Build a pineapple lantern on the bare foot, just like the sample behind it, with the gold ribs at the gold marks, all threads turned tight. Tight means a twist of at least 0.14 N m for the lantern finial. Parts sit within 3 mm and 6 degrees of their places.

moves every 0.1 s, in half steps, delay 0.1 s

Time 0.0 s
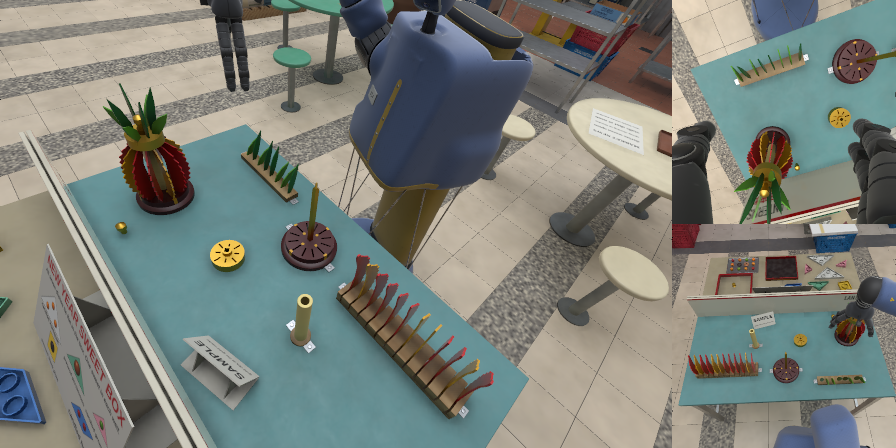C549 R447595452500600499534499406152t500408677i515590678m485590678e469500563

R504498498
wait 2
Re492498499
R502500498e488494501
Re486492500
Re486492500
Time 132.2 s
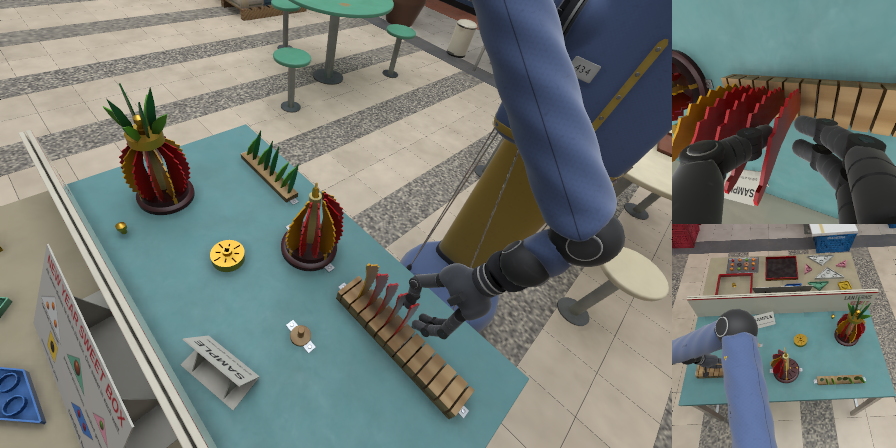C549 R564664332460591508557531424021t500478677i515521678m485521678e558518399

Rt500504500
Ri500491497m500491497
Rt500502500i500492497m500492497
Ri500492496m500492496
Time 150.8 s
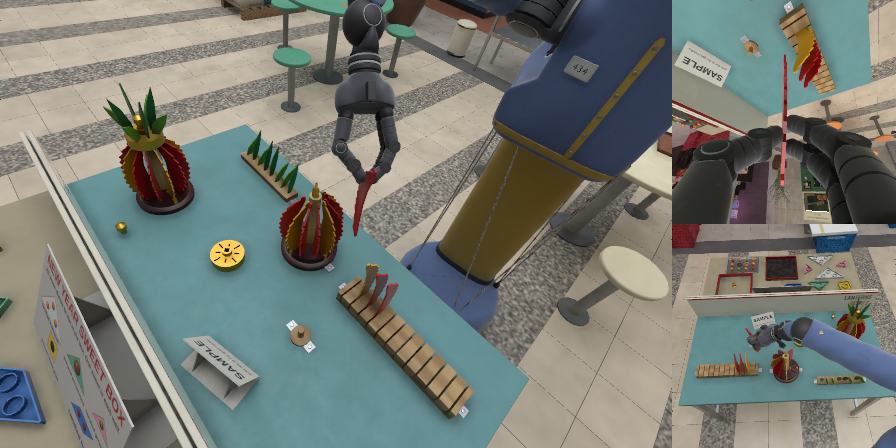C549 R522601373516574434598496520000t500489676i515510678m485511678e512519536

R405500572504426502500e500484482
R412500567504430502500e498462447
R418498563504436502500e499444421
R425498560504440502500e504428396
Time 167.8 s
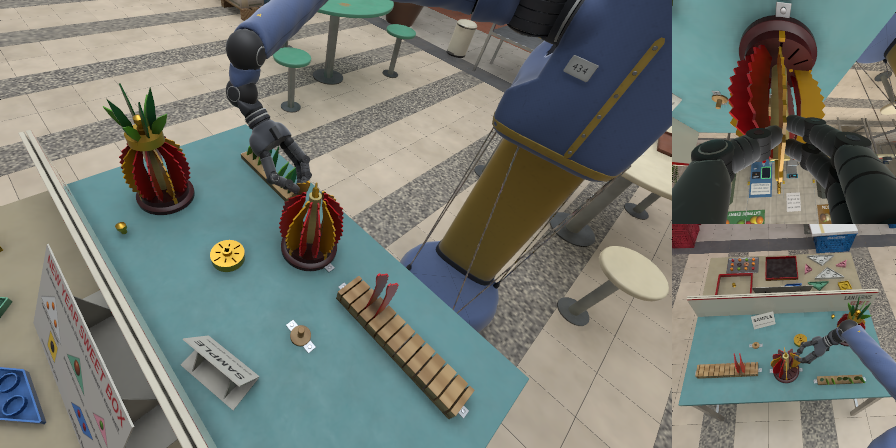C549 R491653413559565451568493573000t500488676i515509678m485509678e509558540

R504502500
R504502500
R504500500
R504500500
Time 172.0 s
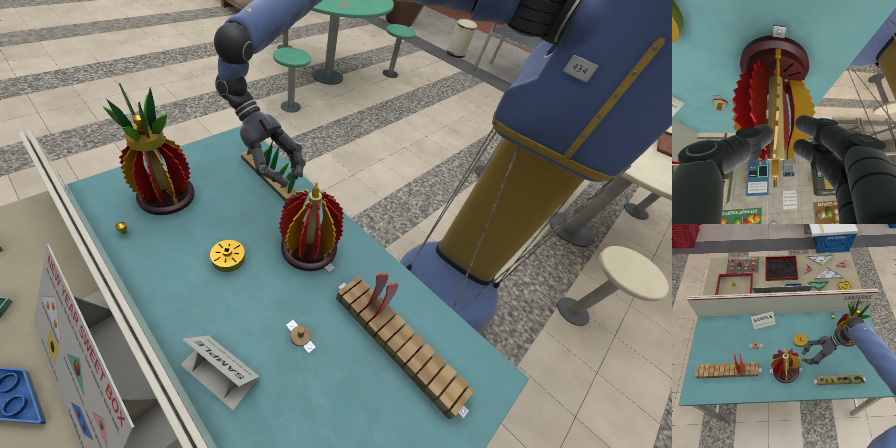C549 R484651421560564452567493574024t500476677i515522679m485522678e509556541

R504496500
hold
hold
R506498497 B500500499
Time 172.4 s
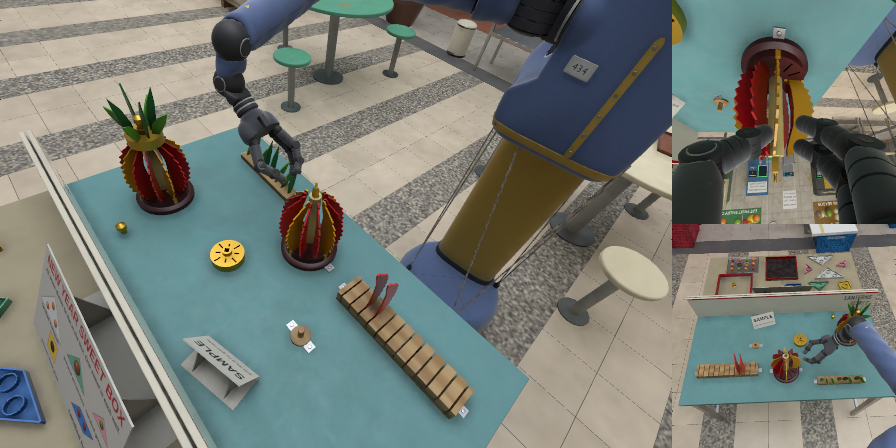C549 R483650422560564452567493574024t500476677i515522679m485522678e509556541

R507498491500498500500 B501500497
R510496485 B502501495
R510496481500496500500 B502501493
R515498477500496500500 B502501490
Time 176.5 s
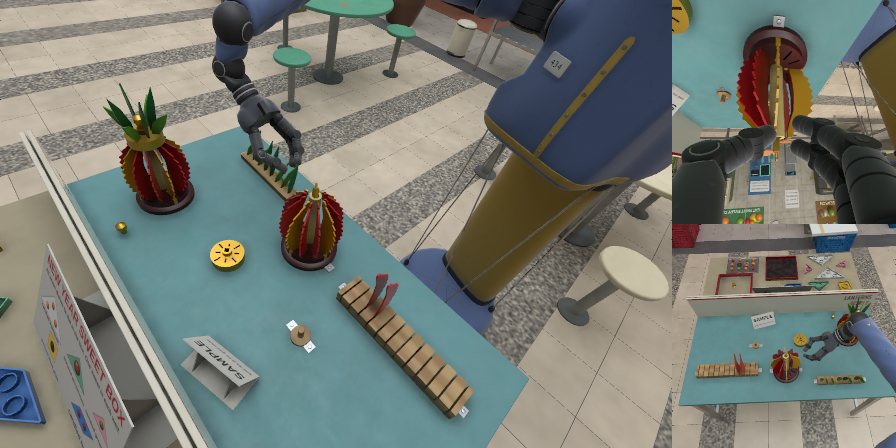C549 R485636420558564449571492570016t500480676i515518678m485519678e513551547

R581444441500546496500t500501500i500498500m500499500
R592472430499554494500t500504499i500496499m500497499e532570588
R597486424497556494500t500498501i500502501m500502501
R599500423495556493500
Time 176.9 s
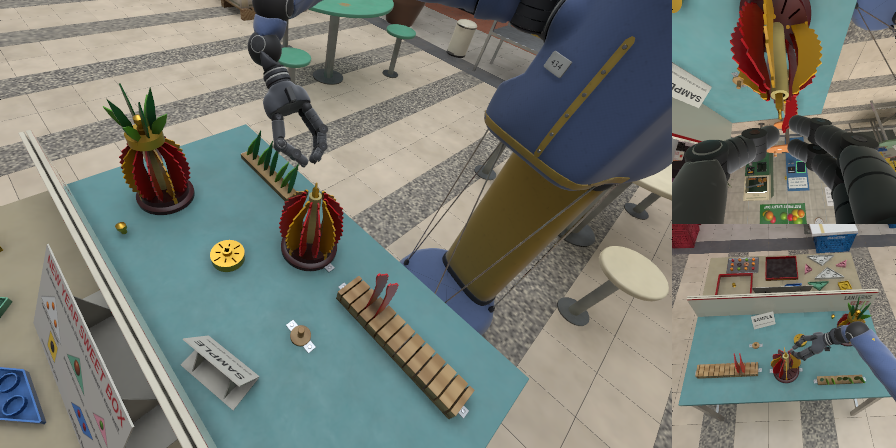C549 R501626407540564434589489543009t500484675i515514677m485515677e519563564

R599510425495556493500t500498501
R595518426495552493500
R592526430492550495500
R588536431492546497500e497556470
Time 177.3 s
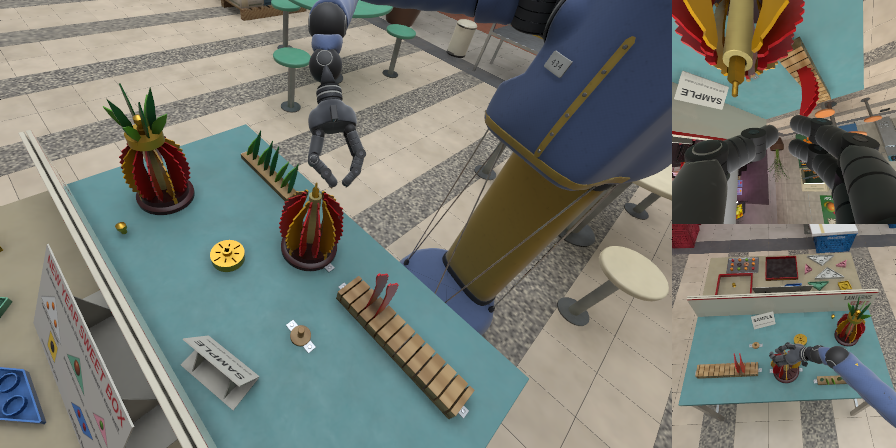C549 R520629391514561422599486507012t500482676i515516678m485517678e521575565

R584544435494542497500
R582550437496540498500
R581554439496540498500
R581554439496538498500e494580409
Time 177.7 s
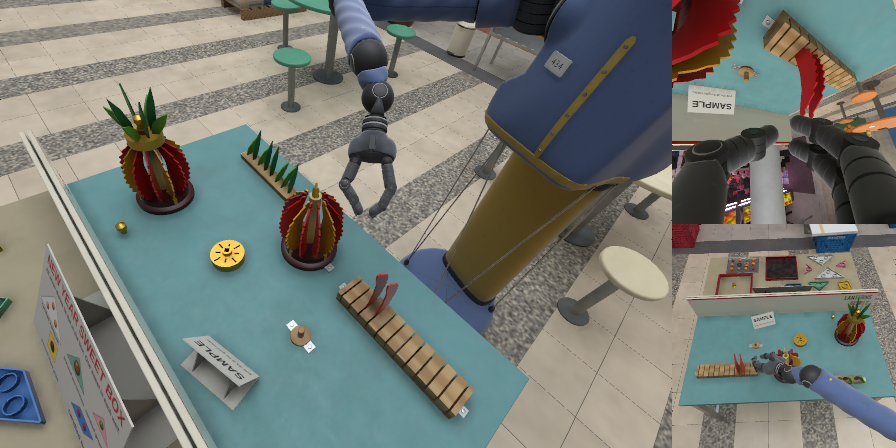C549 R534637379494559420597484480012t500482676i515516678m485517678e519584555

R579554438496536498500e497580399
R573556440496536500500e506586392
R565558441496534500500e516590395
R540558452498524500500e518574428
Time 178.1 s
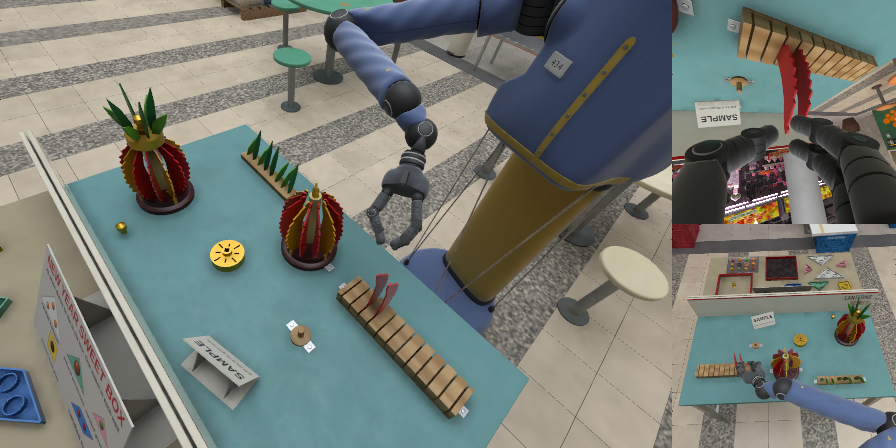C549 R549648366473557422588481456012t500482676i515516678m485517678e518600534

R510550465500512502500
R496530483
R501512494
hold
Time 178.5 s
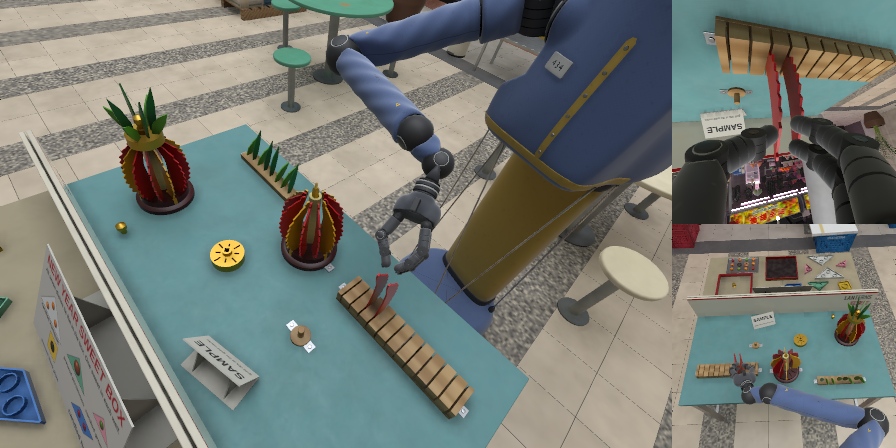C549 R552658359465556425583481447012t500482676i515516678m485517678e521611523

hold
hold
hold
hold
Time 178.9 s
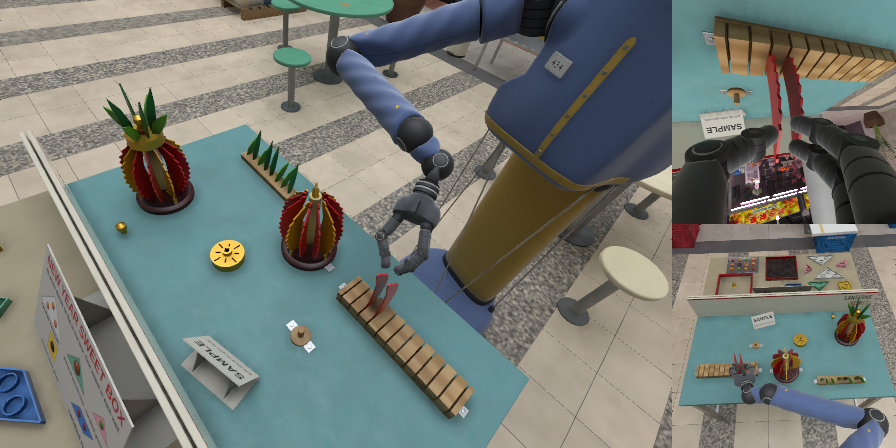C549 R552659358465556425583481447012t500482676i515516678m485517678e521612523

hold
R502498500
R500498500
hold
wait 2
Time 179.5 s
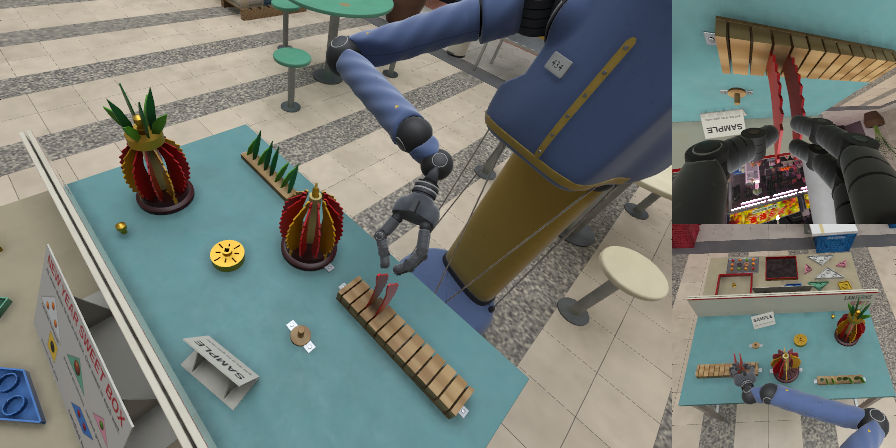C549 R552659359465556425583481447012t500482676i515516678m485517678e521612523

R497506492
R492514485
R492516483
R491512487
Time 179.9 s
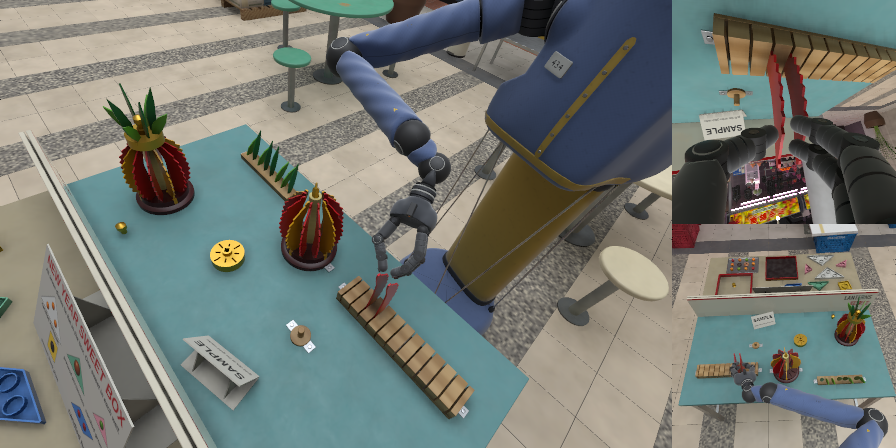C549 R550661357465556425583482447012t500482676i515516678m485517678e521612522

R491508489
R493506491
R497504494
hold
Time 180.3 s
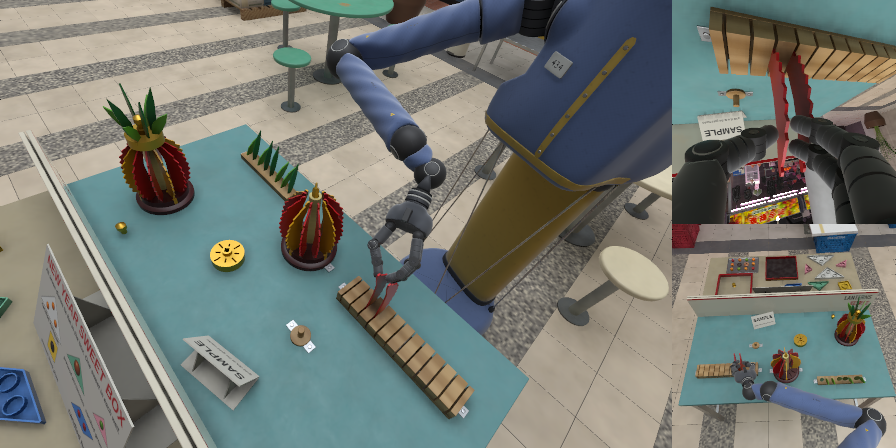C549 R548663355465556425583482447012t500482676i515516678m485517678e522613521

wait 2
Rt500504500i500495500m500496500
hold
Rt500505500i500495500m500495500
Rt500504500i500495500m500495500
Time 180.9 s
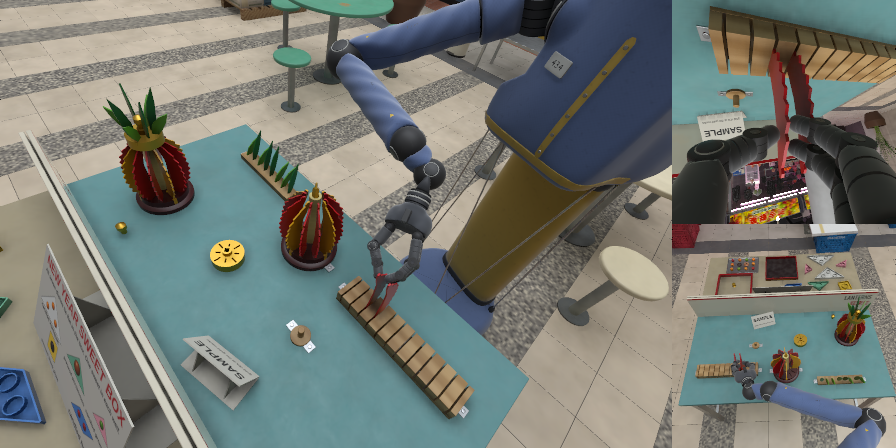C549 R548663354465556425583481447006t500485676i515513678m485514678e522613521

Rt500504500i500495500m500495500
Rt500499500i500500499m500495500
Rt500504498i500497498m500498499
Rt500509496i500494497m500495497
Rt500513494i500490496m500493496
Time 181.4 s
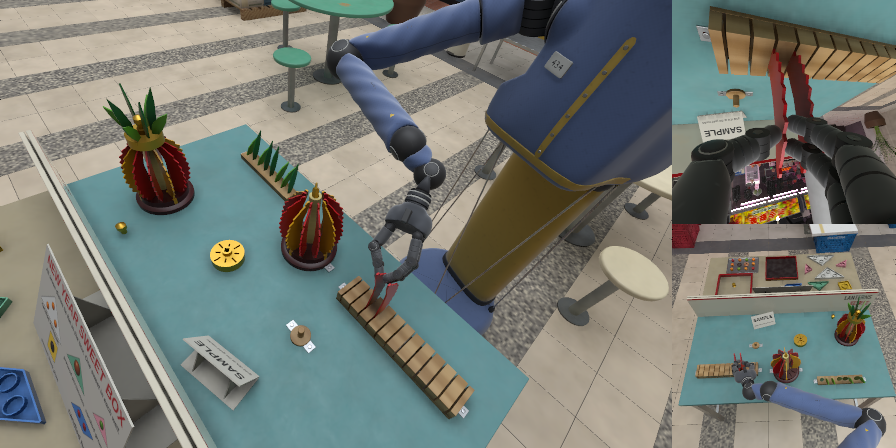C549 R548663354465556425583481447001t500488676i515511678m485511678e522613521

hold
R504494498504506502500m500492497
R506486497509516507500t500510496
R509478493513522511500
R507474493511520511500e528554433
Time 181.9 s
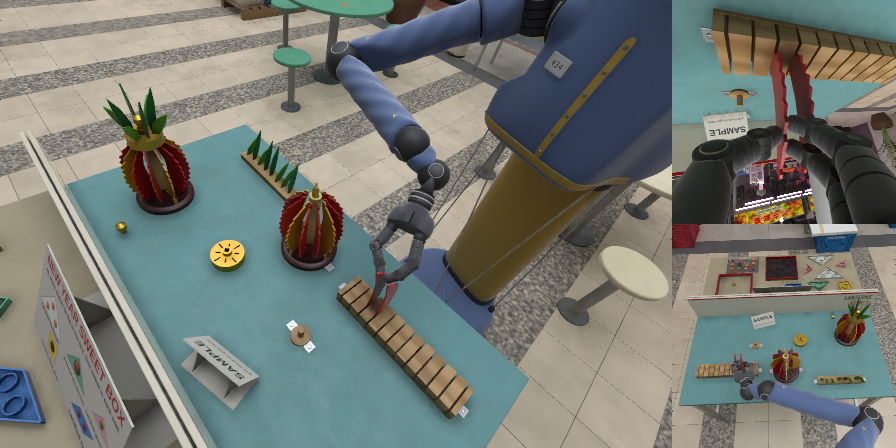C549 R548662354460558429580485442000t500488676i515510678m485510678e522614517

R505472494509516509500e549588443
R502474498507514507500e573612442
R498462504505510507500e583620443
R491444511504502504500e576600448
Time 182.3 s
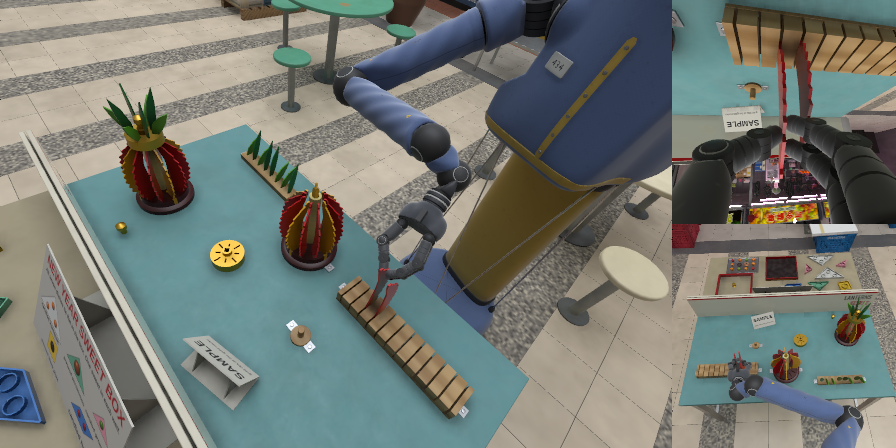C549 R549657354449559438574493433000t500488676i515509677m485510678e531630504

R477426526502494502500e530538481
R462416548502484502500e481478546
R451410565502476502500t500511495i500493498e457448596
R448408571502472500500
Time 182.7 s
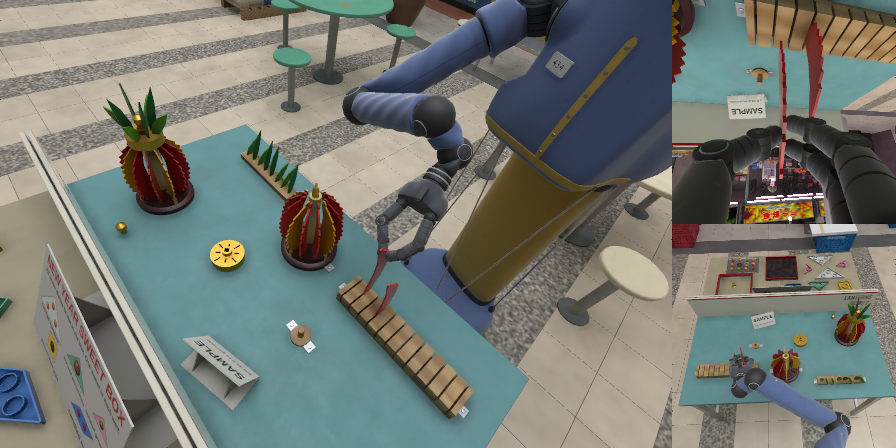C549 R543641361453559434579495439000t500488676i515509677m485510678e534635509

R450404571500472500500
R450404569500470500500
R450404567500470500500
R448402567500470500500
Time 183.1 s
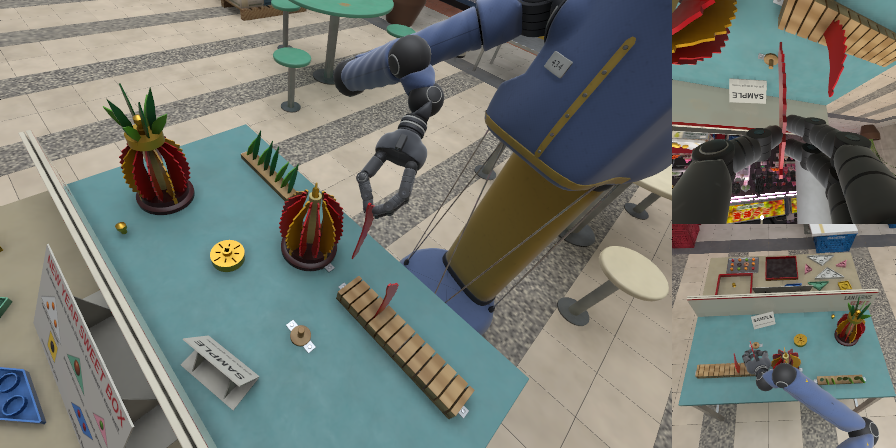C549 R532621376468560426590495457000t500488676i515509678m485510678e527622531

R450404567500470500500
R448404569500468500500
R448410571500468500500
R443414574500466500500
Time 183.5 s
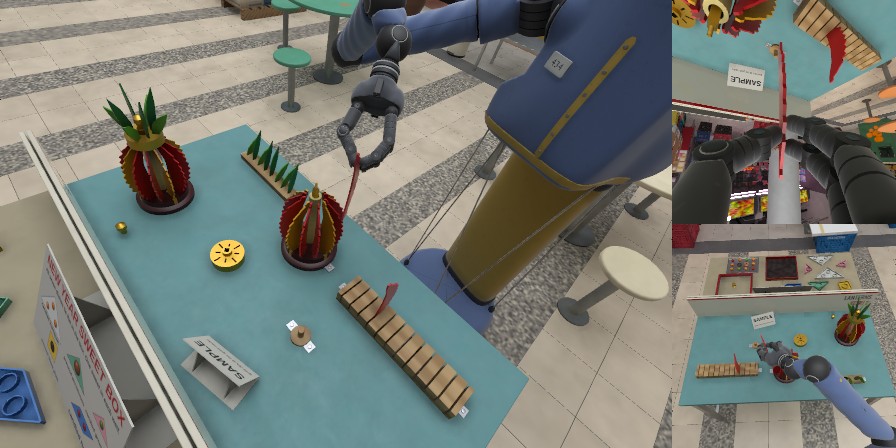C549 R521602391485560421597495477000t500488676i515509678m485510678e525608549

R441426580500462500500
R434442585500458498500
R434470587500456498500e510426588
R437508581498456498500e512408594
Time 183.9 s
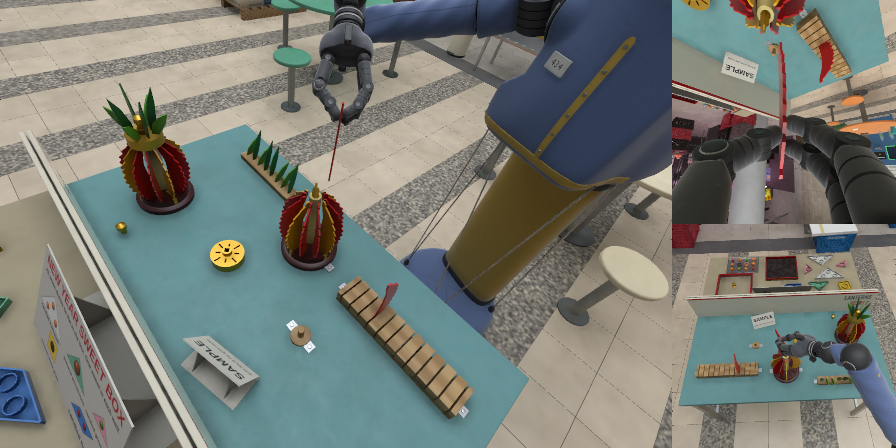C549 R509589408508559420600494505000t500488676i515509678m485510678e526596564

R443544574498462500500e513424578
R462580548500474500500e517478546
R481600524500486500500
R495608508
